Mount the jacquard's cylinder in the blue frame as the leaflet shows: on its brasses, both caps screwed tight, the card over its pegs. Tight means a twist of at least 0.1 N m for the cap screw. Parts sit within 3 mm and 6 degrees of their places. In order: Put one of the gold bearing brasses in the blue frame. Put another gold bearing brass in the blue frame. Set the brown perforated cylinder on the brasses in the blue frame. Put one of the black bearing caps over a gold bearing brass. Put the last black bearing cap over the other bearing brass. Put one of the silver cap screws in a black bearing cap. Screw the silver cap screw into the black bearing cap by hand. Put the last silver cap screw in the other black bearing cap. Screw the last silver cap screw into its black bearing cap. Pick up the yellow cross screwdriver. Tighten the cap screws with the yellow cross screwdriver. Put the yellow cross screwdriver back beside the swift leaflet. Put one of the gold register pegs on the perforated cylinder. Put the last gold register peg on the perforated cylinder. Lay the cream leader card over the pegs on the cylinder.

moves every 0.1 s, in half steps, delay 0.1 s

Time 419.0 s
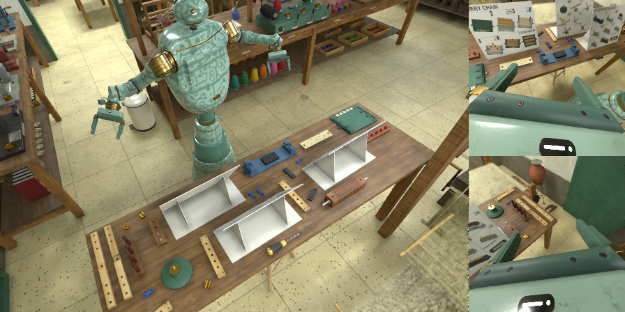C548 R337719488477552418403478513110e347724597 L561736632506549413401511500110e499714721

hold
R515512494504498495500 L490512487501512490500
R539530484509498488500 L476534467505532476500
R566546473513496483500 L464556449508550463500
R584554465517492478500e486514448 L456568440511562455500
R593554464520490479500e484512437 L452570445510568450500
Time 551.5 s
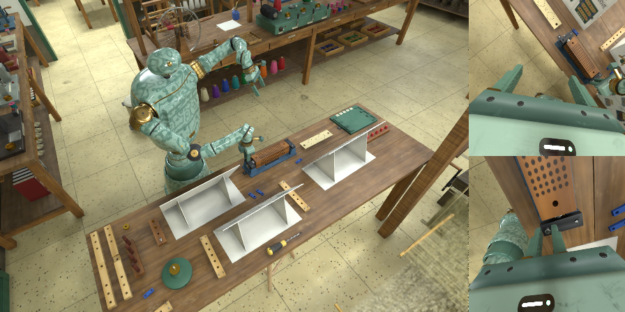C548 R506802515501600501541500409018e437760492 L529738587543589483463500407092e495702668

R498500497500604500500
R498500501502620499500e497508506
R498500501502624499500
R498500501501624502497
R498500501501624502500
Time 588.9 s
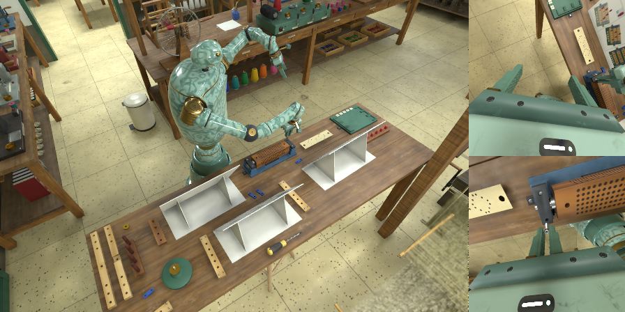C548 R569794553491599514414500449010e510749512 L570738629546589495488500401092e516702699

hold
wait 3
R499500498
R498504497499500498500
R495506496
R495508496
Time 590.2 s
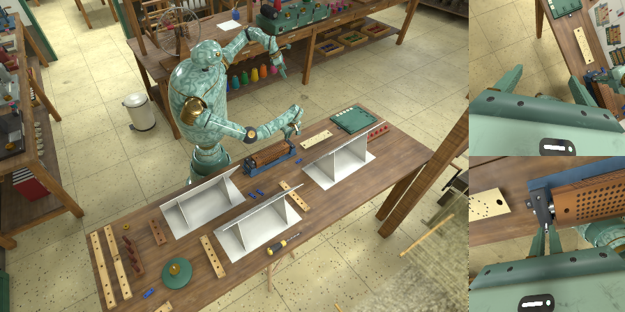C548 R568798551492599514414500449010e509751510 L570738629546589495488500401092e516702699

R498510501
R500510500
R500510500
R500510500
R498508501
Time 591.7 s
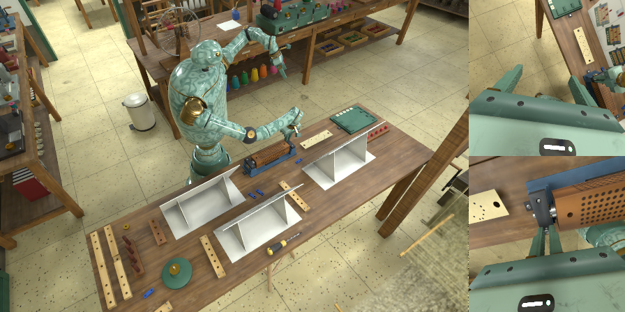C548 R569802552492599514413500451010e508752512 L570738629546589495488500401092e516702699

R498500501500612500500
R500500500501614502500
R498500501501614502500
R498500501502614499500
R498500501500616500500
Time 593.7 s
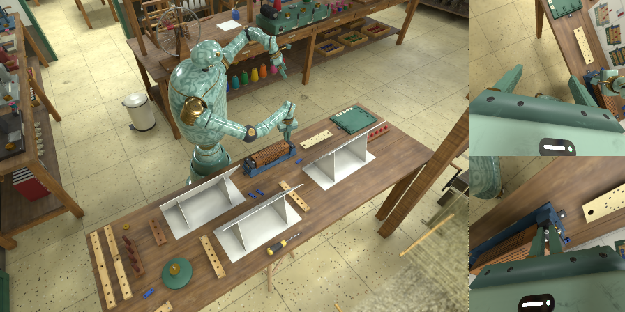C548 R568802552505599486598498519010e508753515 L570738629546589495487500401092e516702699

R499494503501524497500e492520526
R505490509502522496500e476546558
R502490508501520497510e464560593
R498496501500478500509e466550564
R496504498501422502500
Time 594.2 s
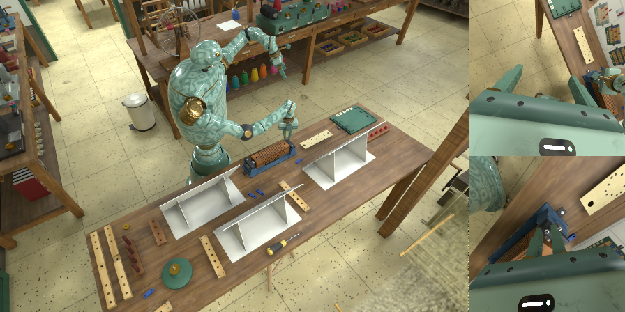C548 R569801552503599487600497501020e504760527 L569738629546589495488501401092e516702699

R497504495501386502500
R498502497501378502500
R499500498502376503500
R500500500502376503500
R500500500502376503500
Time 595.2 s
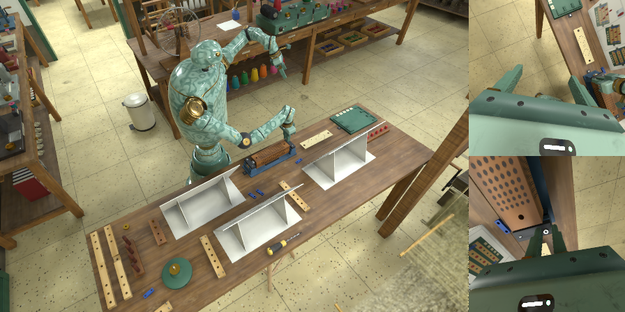C548 R568802552508599506446499584019e501764514 L570738629546589495488500401092e516702699

R499498498497374502500
R499500498496376500500
R500498500496378500500
R498498501496376500500
R498498501496376498500
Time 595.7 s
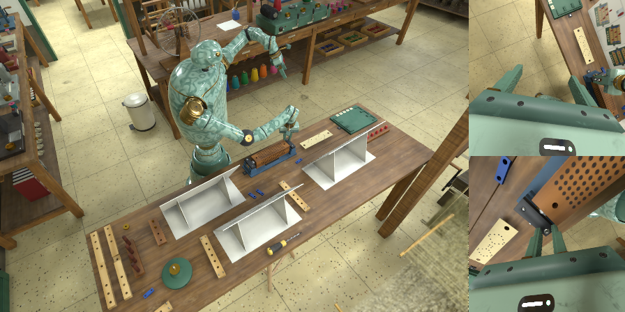C548 R569802551500600506401501489019e505759514 L570738629546589495488500401092e516702699

R498498501498376497500
R500498500498376497500
R500498500498378497500
R500500500497376495500
R499498498500376496500
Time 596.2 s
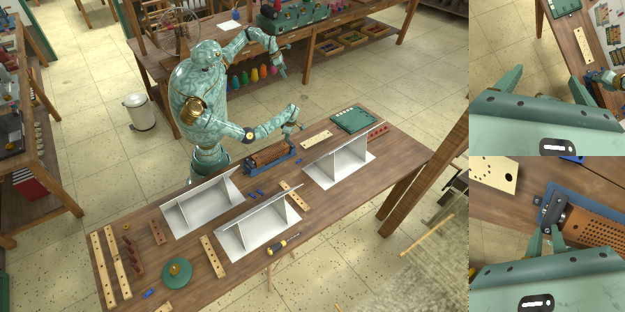C548 R568802552499600502466501406019e506757516 L570738629546589495488500401092e516702699

R499498498500376496500
R500500500501378497500
R498500501501418497500
R498498501502464499500
hold
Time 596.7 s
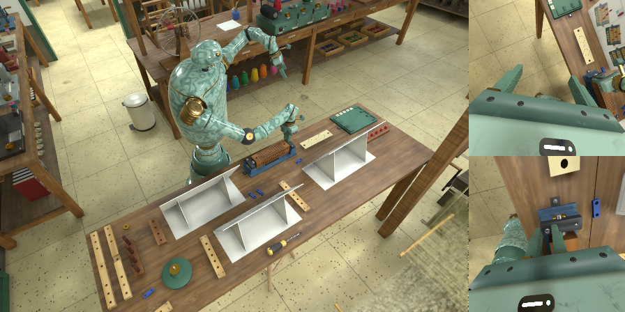C548 R568802552501600501555500416019e506757515 L570738629546589495487500401092e516702699

R500500500500500500500
hold
R500498500500504500488
R499500498500540500500
R499500498500588500500
R499502498500616500500
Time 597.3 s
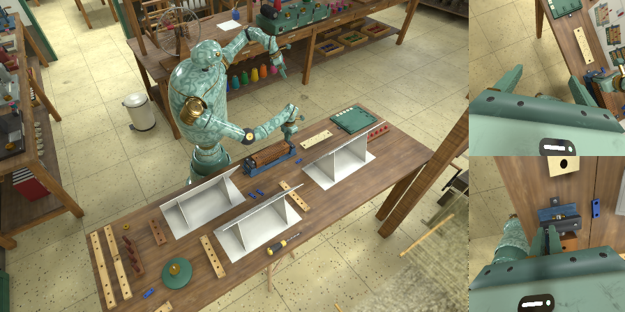C548 R569802551501600501547500412010e506757514 L570738629546589495488500401092e516702699

R499502498500624500500e497510506
R497502499500624500497
R498502501500624500500
R498502501500624500500
R498502501500624500500
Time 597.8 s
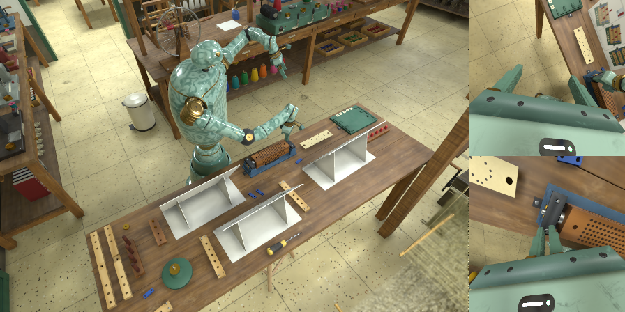C548 R569802551502600501445501417010e505758515 L570738629546589495488500401092e516702699

R498502501502624499500
R498502501502624499500
R498502501501624502500
R498502501501624502500
R498502501500624500500
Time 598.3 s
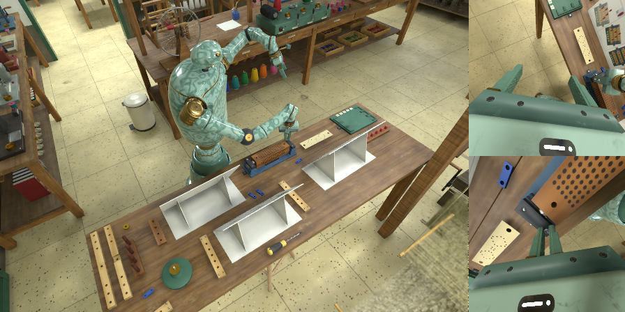C548 R569802551501600500401501514010e505759517 L570738629546589495487500401092e516702699

R498500501502624499500
R498500501502624499500
R498500501500622500500
R498500501501624502500
R498500501503624501500
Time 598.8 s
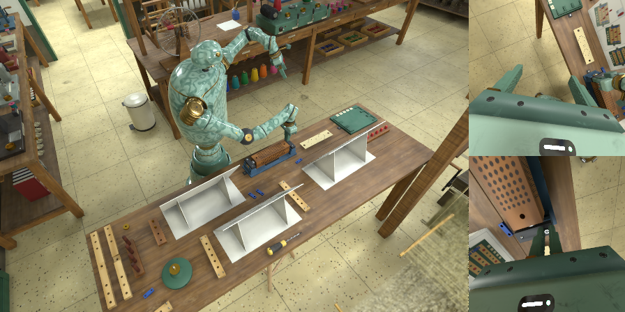C548 R568802551501600500468500595010e504760518 L570738629546589495488500401092e516702699

R498500501502624499500
R498500501500624500500
R498500501500624500500
R498500501500624500500e492508518
R498500501500624500500
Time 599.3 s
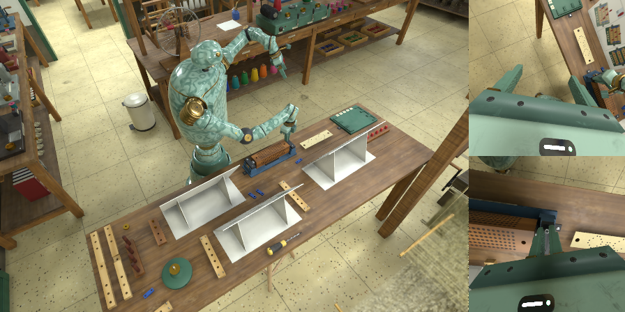C548 R568802551501600501571499570010e504762520 L570738629546589495488500401092e516702699

R498500501500618500509
R498500501502544499500
R498500501502448499500
R498500501500390500500
R500500500498378501500
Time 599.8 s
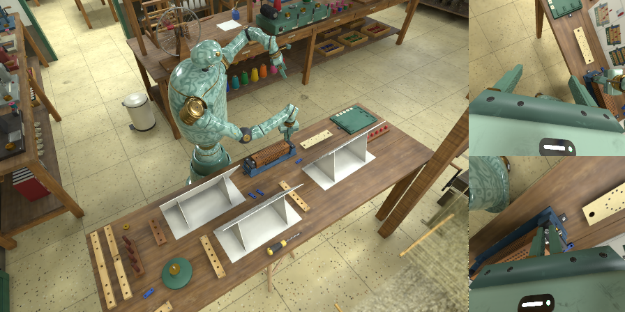C548 R568802551501600502597498525014e502763523 L570738629546589495487500401092e516702699

R499498498500376500500
R499498498500376500500
R499498498500376500500
R500500500500378500500
R500500500500376500500
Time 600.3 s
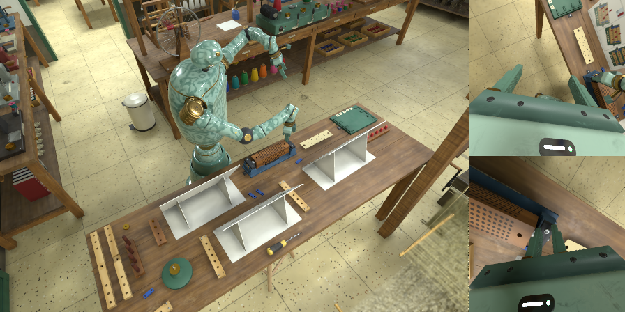C548 R568802551501600501521499598019e504761520 L570738629546589495488500401092e516702699

R500498500500376500500
R499498498500376500500
R499500498500376500500
R500500500499378498500
R500498500499378498500
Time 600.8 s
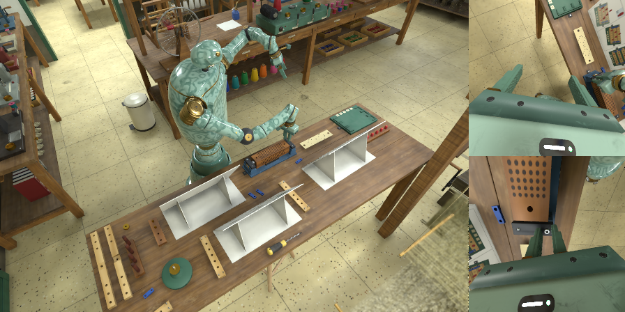C548 R568802551501600501421500561019e505760518 L570738629546589495488500401092e516702699

R498498501500378500500
R500498500500376500500
R499500498500376500500
R499500498499376498500
R498500501499376498500
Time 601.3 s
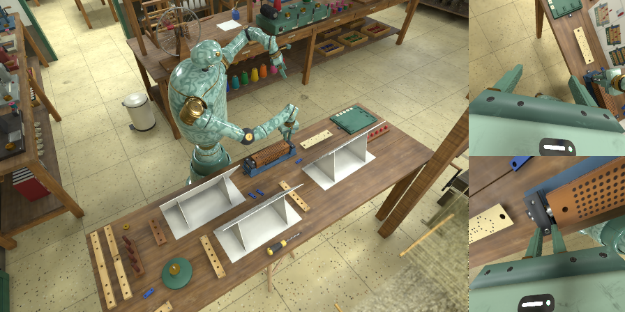C548 R569802551501600501410502457019e505758516 L570738629546589495488500401092e516702699

R498498501500376500500
R500498500500376500500
R500500500500376500500
R500500500500376500500
R500498500500380500500
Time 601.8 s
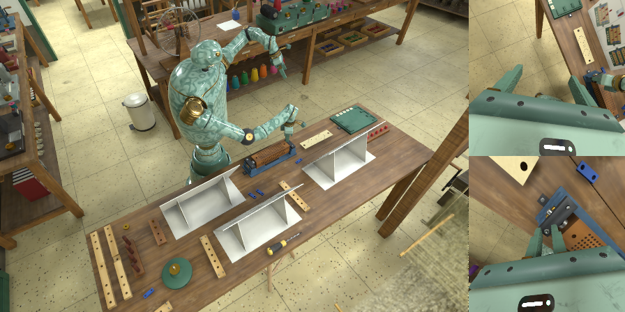C548 R569802551501600501499501400019e505758515 L570738629546589495488500401092e516702699

R500498500499416498500
R497498499499464498500
R497500499
hold
R500500500501504502489
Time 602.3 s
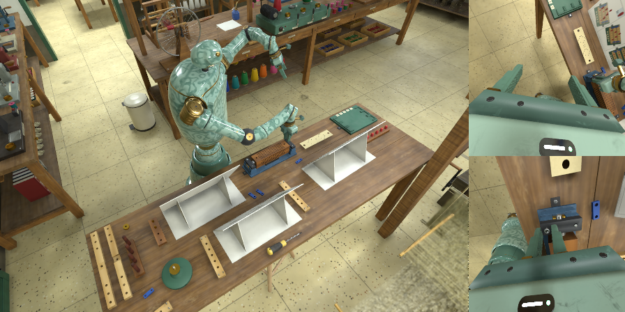C548 R568802551502600501556500417019e506757514 L570738629546589495487500401092e516702699

R500498500501540502500
R500498500500588500500
R500498500499616498500
R500498500499624498497
R499498498502624499500
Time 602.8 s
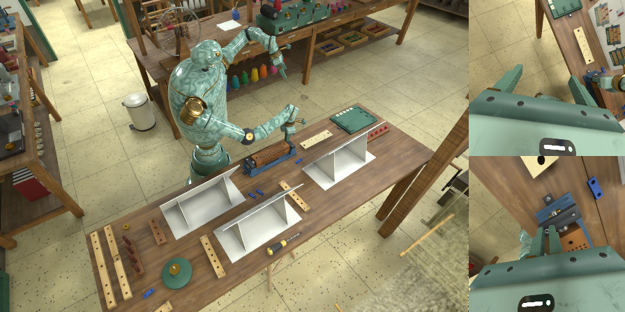C548 R568802551501600501507501400010e506757515 L570738629546589495488500401092e516702699

R499498498502624499500e497508506
R499498498500622500500
R499498498498624501500
R499498498500624500500
R497498499500624500500
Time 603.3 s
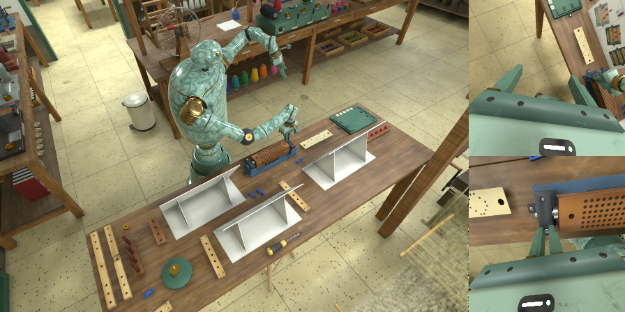C548 R568803551502600501414502449010e505759516 L570738629546589495488500401092e516702699

R497498499500622500500
R497498499500624500500
R497498499500624500500
R497498499501624502500
R497498499501624502500
